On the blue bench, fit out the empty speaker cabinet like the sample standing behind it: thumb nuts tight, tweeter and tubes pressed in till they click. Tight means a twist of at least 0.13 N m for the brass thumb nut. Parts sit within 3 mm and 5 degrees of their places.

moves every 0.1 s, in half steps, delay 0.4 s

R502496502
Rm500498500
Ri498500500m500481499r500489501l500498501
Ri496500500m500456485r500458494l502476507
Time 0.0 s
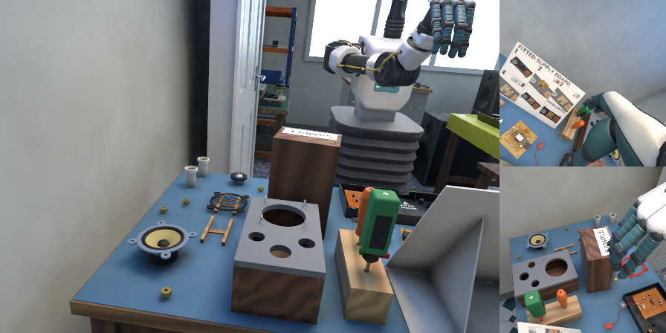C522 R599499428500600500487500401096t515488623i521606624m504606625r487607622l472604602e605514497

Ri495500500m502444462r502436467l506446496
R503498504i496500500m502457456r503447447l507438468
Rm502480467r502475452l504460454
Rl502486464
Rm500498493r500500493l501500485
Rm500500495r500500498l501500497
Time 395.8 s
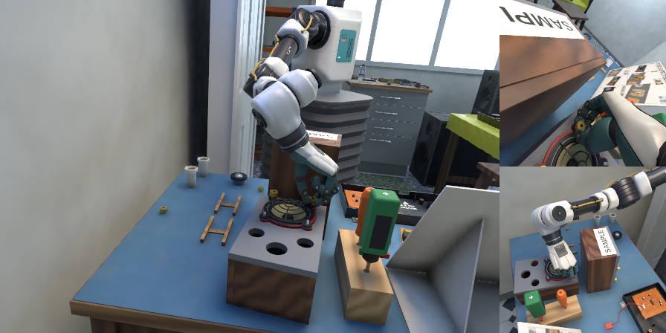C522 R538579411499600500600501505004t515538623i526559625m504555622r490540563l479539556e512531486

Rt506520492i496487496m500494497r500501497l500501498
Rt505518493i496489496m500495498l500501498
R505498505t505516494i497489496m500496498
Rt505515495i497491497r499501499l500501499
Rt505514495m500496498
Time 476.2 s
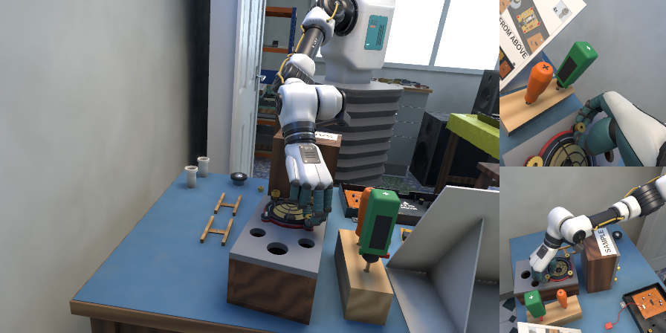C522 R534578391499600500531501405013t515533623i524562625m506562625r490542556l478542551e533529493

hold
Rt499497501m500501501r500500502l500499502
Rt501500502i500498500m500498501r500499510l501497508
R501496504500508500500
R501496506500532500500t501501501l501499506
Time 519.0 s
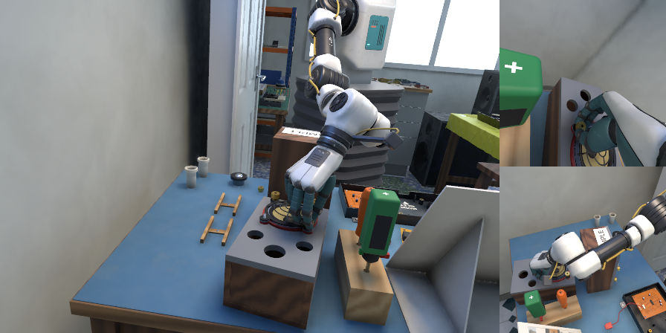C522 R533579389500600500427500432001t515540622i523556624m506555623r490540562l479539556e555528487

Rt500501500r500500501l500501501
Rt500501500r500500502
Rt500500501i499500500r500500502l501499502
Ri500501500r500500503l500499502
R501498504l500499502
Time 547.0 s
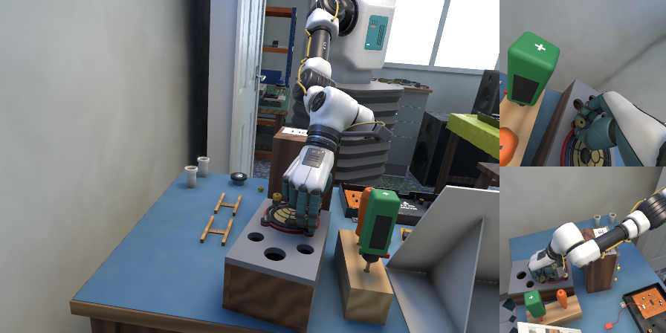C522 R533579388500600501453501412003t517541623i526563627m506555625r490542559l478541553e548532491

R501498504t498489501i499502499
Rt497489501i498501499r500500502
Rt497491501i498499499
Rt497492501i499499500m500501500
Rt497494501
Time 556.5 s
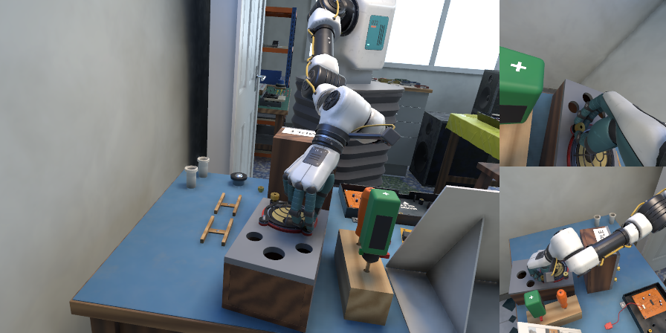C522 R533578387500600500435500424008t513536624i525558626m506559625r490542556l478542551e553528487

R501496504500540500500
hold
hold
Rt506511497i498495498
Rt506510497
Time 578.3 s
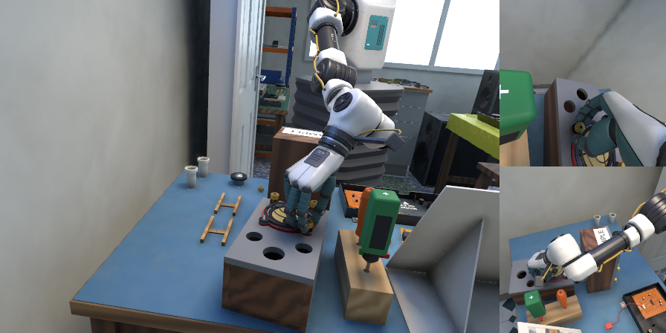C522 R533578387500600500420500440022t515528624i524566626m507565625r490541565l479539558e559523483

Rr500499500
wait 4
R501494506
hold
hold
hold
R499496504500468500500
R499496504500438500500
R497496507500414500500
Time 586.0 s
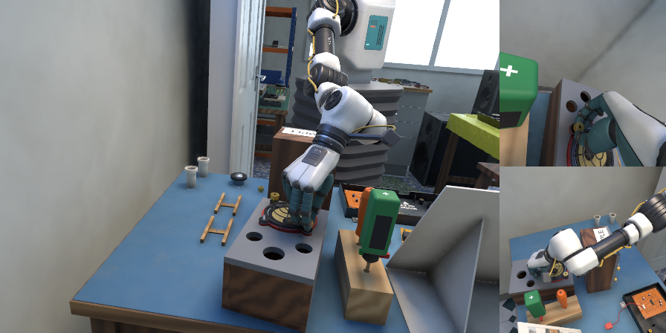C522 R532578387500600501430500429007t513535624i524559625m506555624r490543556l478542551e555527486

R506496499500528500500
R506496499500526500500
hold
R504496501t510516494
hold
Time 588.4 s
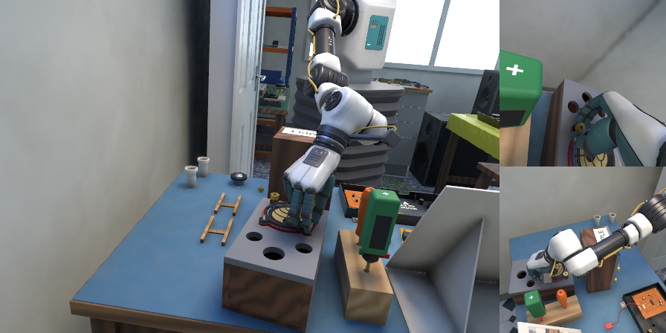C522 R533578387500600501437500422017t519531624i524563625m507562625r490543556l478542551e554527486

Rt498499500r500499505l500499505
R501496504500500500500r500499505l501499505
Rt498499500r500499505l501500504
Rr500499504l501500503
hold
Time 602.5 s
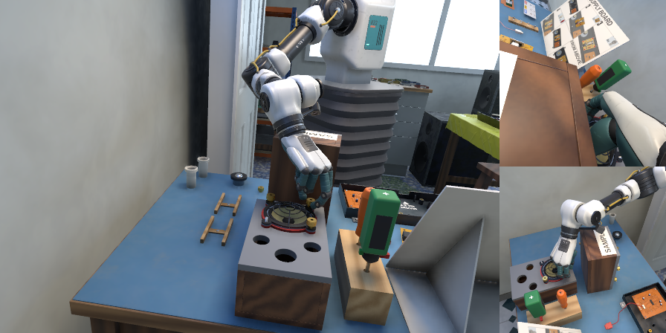C522 R537578411500600500564500423022t516530624i524566625m506568625r490542556l478542551e512528508

R458492506506542499500r500500505l501499505
R456494506506542499500t500498500r500500503
R458496506504542499500r500500502l500500503
R458496506504542499500r500500502l500500502
R460498506504542497500r500500502l500500502
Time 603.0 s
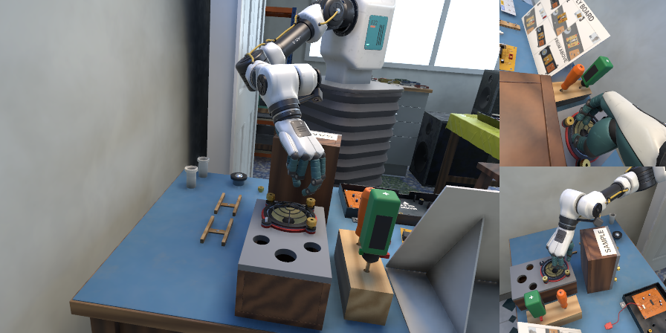C522 R531570411501600502550502413023t515528624i524566625m506567625r490541559l478540553e506523509

R458498506504542497500r500500502
R460500506503542495500
R462500503501542496500r500499501l501499501
R462502503499544496500r500499501
R462504505499544496500
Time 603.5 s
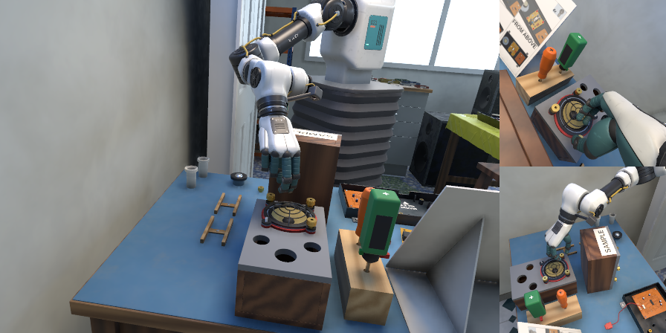C522 R521570412504600506517505402026t515526624i524567625m506567625r490541564l478540558e501518513

R463506507499542496500
R461510510499542496500
R456514517499542496500
R450520524500542498500
R442528536502542498500
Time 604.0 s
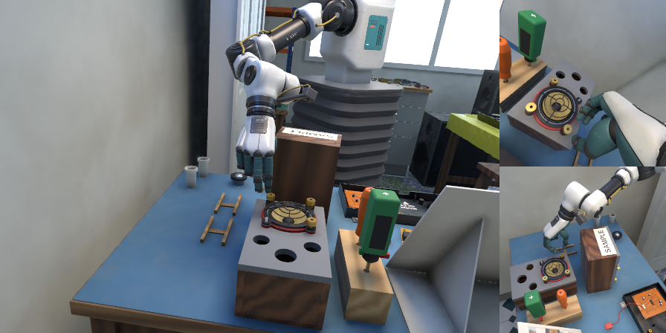C522 R511571412509599504482506402026t515526624i524567625m506567625r490540566l479539560e498516515

R434540549502544498500
R434546558502544498500
R439548561500544498500
R446546559498542500500
R454542558496542501500
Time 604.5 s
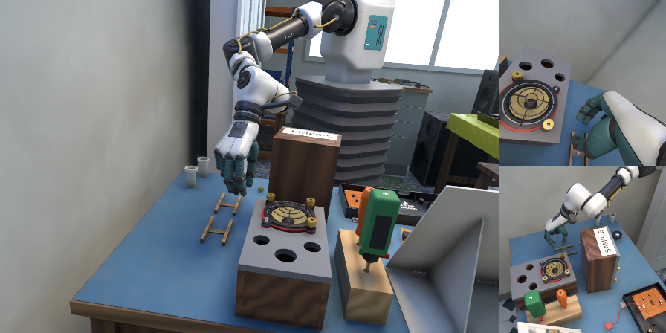C522 R500576416513599500450507414026t515526624i524567625m506567625r490540566l479539560e495514518

R460542559496542501500
R467540559496542501500
R472540565494544503500
R483534571493542505500
R497530580493542505500
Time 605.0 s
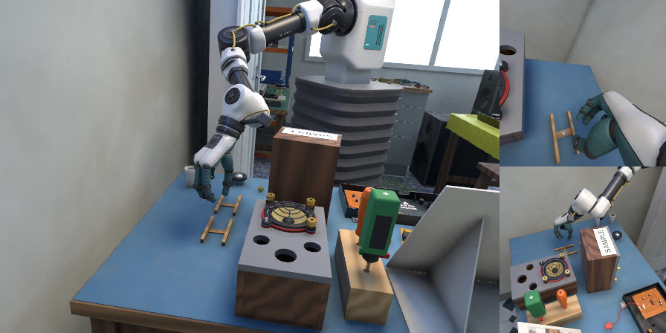C522 R486588429513599495423507436026t515526624i524567625m506567625r490540566l479539560e490508524

R512524591491540506500
R526520603489540506500
R540512610489538506500
R552506612489534506500
R562502610489530506500
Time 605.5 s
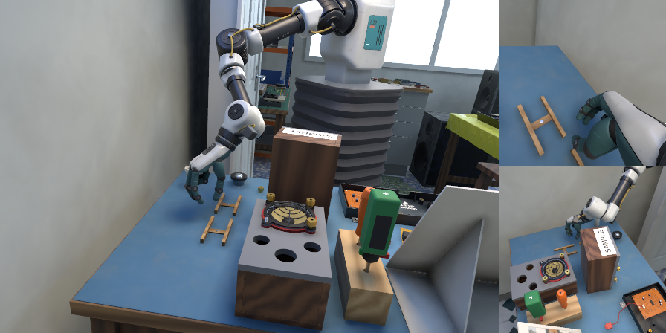C522 R479598444508599486406502466026t515526624i524567625m506567625r490540566l479539560e488510531

R572498598
R583490582496500499500
R589482558505484495500
R585482538515474495500
R578484524526472497500
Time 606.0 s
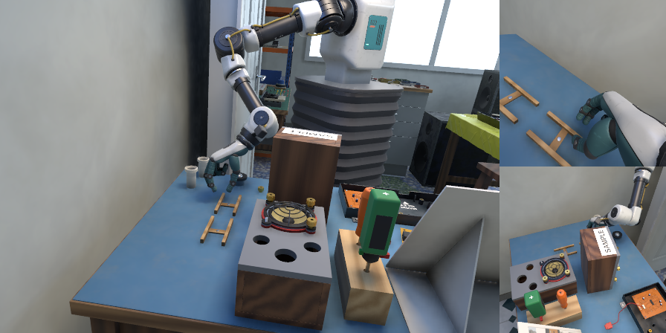C522 R488601470497597476400495495026t515526624i524567625m506567625r490540566l479539560e486510542

R569490517531472500500
R558500513531476502500
R545514512525482503500
R530518508517488503500
R517512505
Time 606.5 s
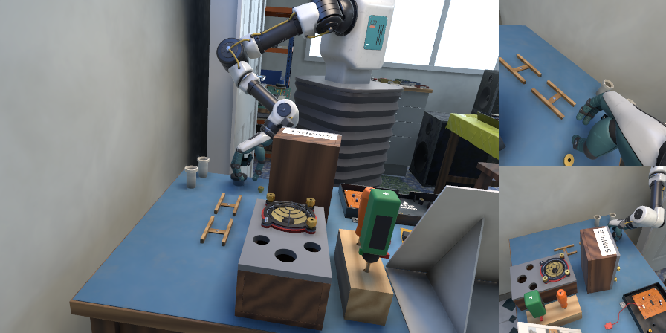C522 R507598484501598482401498485026t515526624i524567625m506567625r490540566l479539560e488518555

hold
hold
hold
hold
hold
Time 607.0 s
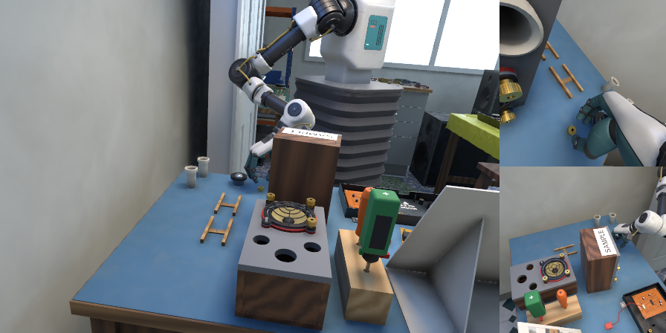C522 R516601487500600500404500471026t515526624i524567625m506567625r490540566l479539560e499534562

R504498497
R505500495
hold
R504498497502500500500
hold
hold
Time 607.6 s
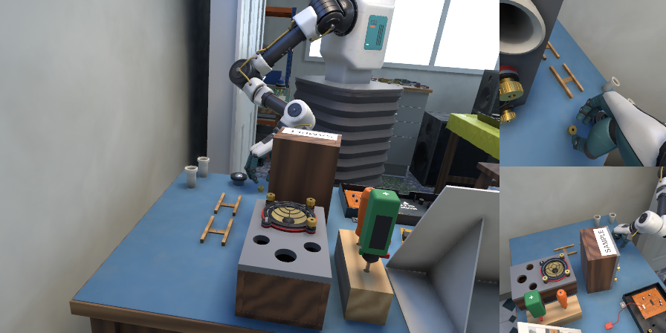C522 R516601487500600499404500471026t515526624i524567625m506567625r490540566l479539560e500534562

R504512501
R504524501
R504534501
R502530500
R502520500
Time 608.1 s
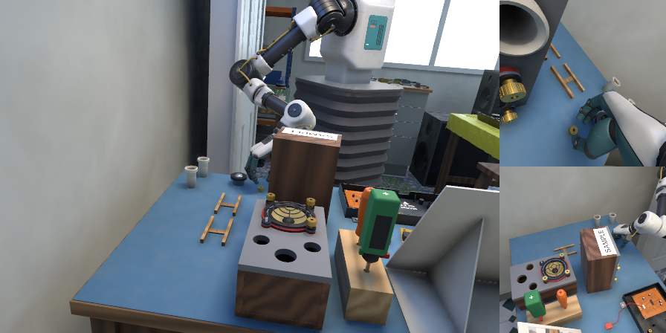C522 R516601487500600500404501471026t515526624i524567625m506567625r490540566l479539560e500534562

hold
hold
hold
Rt500504500i500496500m500495500
hold
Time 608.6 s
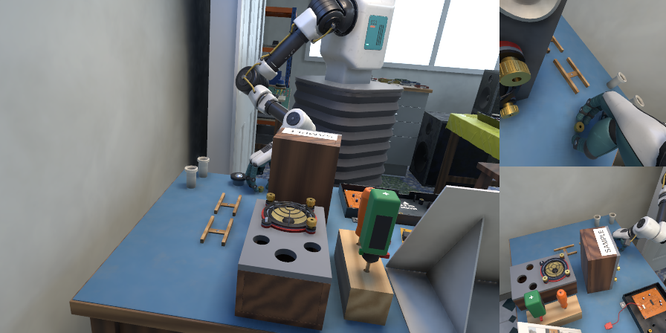C522 R516608487501600500404501471026t515526624i524567625m506567625r490540566l479539560e506540565

Ri500496500m500495500
Rt500503500i500495500m500495500
Rt500503500m500495500
Rt500503500i500495500m500495500
Rt500503500i500495500m500495500
Rt500499500i500497500m500500499
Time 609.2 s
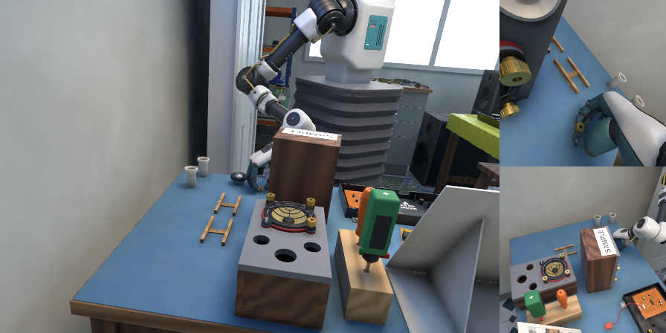C522 R516608487501600500404501471017t515530624i524563625m506562625r490540566l479539560e506540565

Rt500508498i499497499m500497498r500500499l500500499
Rt501517494i498495497m500494496r500500497l500500497
Rt502520494i498493497m500492497l501500497
Rt502514495i499494497m500493497r500500497
Rt502513496i499493497m499492497r500500497l501501497
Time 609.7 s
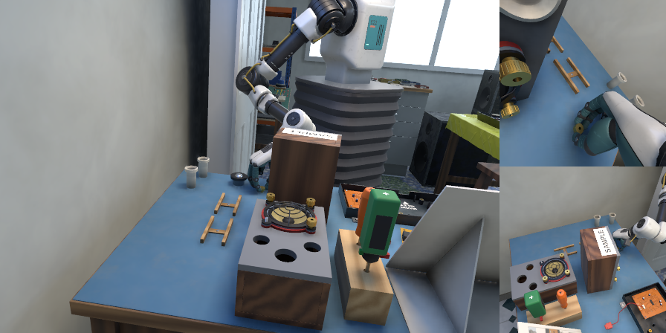C522 R516608487501600500404501471013t515530625i524558626m506558625r490540566l479539560e506540565

Rt502512496
Ri498493498r500500497
Rm500493497r500501497l500500498
hold
Rr500501497l500500498
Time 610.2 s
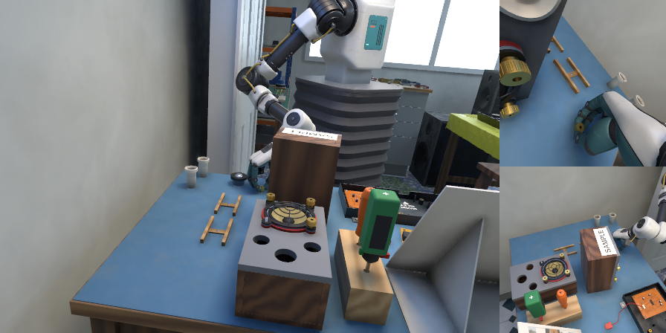C522 R516608487501600500404501471009t515534624i524558625m506557625r490540562l479539555e506540565

hold
hold
Ri499492497r500501499l500501499
hold
R502492500
R502482500r499501499l500501499
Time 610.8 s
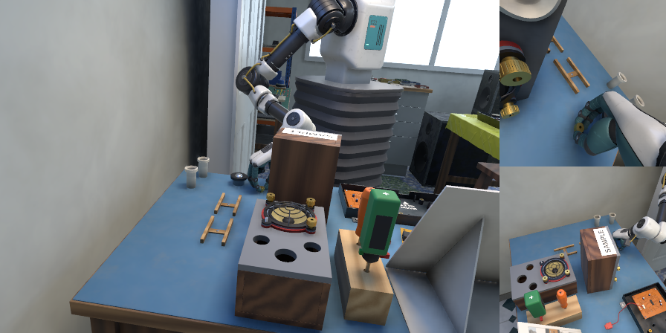C522 R516608487501600500404501471009t515534624i523559625m506557625r490541557l479540552e506540565

R502466498
R502450498
R504452499
R504470499
hold
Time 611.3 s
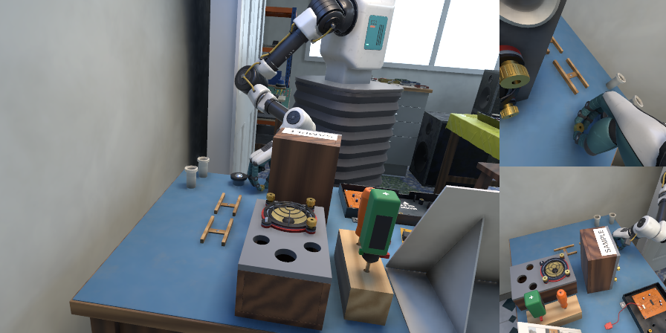C522 R516606487501600500404501471009t515534624i524558625m506557625r490542556l478541551e505539564

hold
hold
R485502497491506498500
R464506495483512495500
R443508491476520492500
R434508486472524493500
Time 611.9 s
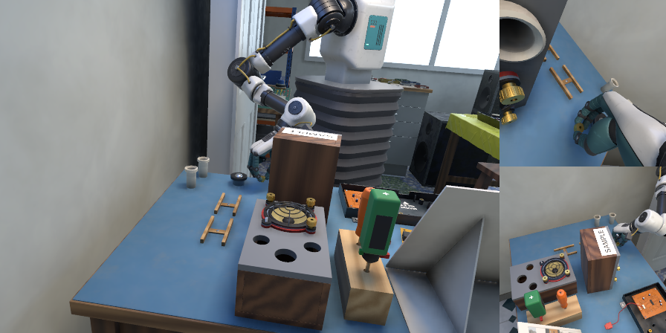C522 R516599487501600500404501471009t515534624i524558625m506557625r490542556l478542551e498532561

R429504481471530499500
R428500473474532505500r500501500
R431492448483522509500
R430488422492508512500
R437488398498488509500
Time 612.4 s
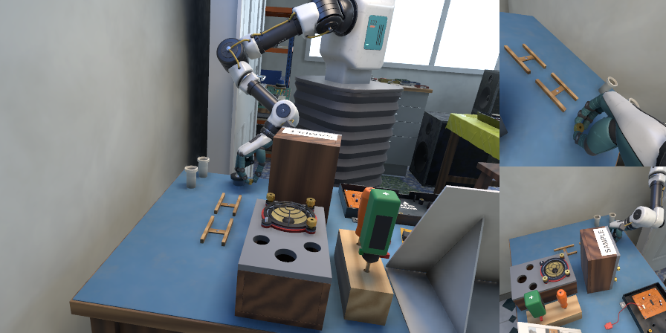C522 R505601484504599484401501484009t515534624i524558625m506557625r490542556l478542551e488517554

R446490390501474504500t502514495
R456490388502464500500t502516495i498491497m500492497
R462488387502458500500t502518494i498490497m500491496
R473482395502456500500t502519493i498490496
R483476401504456497500
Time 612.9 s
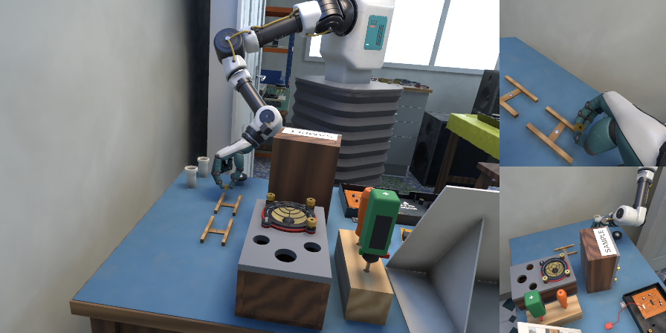C522 R488600467497596474401494492009t515534624i524558625m506557625r490543556l478542551e485510543

R497468411506456497500
R506460415508456498500
R518456427508458500500
R524452434508458500500t502516495i498492497m499492496
R525452442509458502500t502512496i498493498m499494497
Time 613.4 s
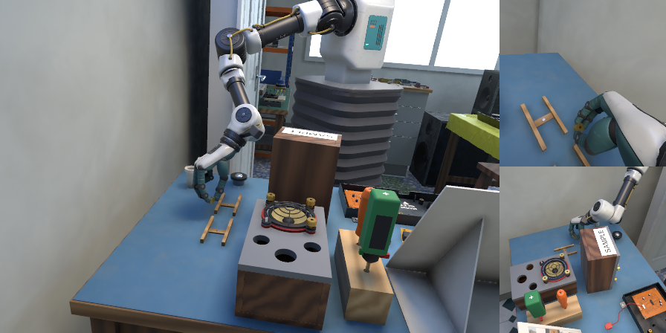C522 R481597442507597477409497459008t515534624i524558625m507557625r490543556l478542551e487510534

R524452446509458504500
R521458453507458507500t502513496
R520460457505458507500
R519464462505458507500
R519462464503456507500
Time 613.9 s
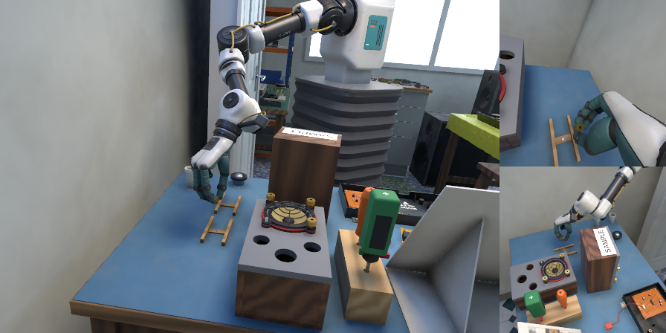C522 R485587426513598488429501430009t515534624i524558625m506557625r490543556l478542551e489508525

R519464464503456507500
R520464466502456508500
R522466465502458510500
R520466466502458510500
R520466466502458510500
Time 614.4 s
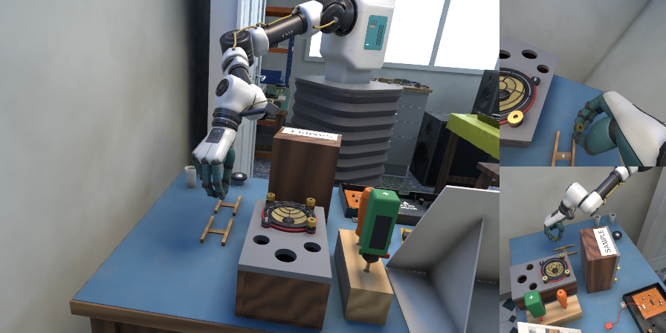C522 R490579416511599497457502410009t516534624i524558625m506556625r490543556l478542551e492510520

R518466468502458508500
R517468472500462508500
R514474477500468508500
R510484488
R506492497500492502500
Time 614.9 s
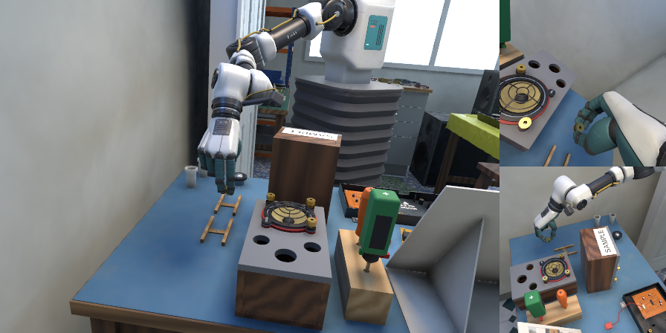C522 R494572407504600501490501400009t516534624i524558625m506556625r490543556l478542551e499514512

hold
hold
hold
hold
hold
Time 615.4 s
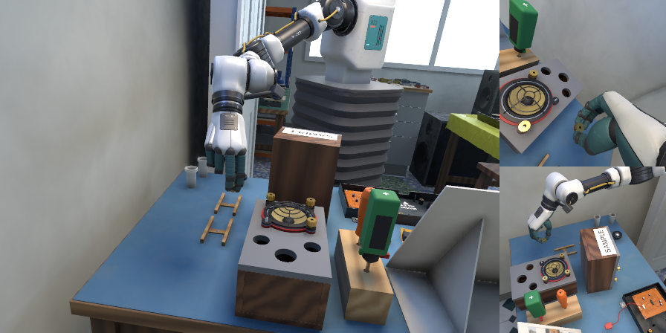C522 R496568402500600502509502400009t516534624i524558625m506556625r490543556l478542551e505516506

R501494506
hold
R501494506
hold
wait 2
B499498510
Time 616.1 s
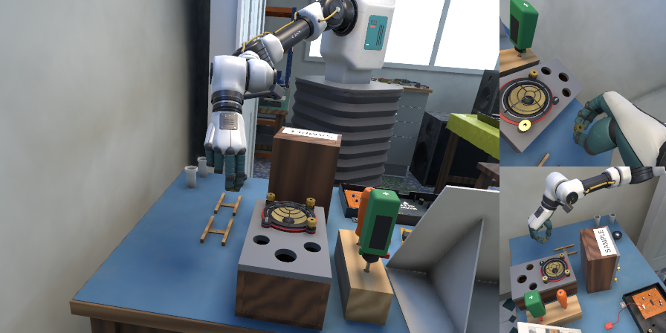C522 R496568403500600502508502400009t516534624i524558625m506556625r490543556l478542551e504516506

B497495525
B496493539
B495493542
B497495531
hold
hold
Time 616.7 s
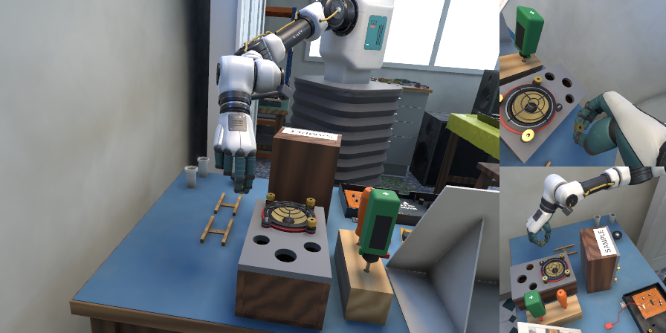C522 R502568399500600502513501401009t516534624i524558625m506556625r490543556l478542551e505516503

hold
hold
hold
hold
R500518498498490500500
